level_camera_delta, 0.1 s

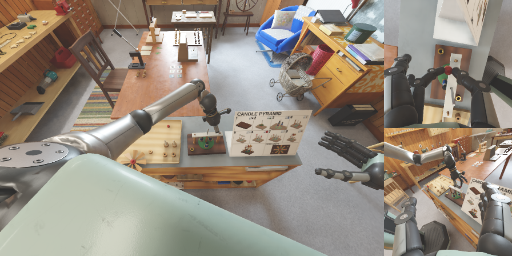R 400 391 168, -77 27 58, 63 14 77, 126, tips 0 -75 145, 23 74 147, 0 74 147, -23 74 147. L 142 670 455, 31 95 5, 12 1 -99, 12, tips 0 16 145, 23 -78 145, 0 -13 147, -23 -78 145. Base. Head 22 56. Camera 836, 0 83 56, 100 0 0

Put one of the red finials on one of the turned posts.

R500500500500500500500 L510502480499506500488t500489495i500500500m500517493r500500500 B500500500 E500499
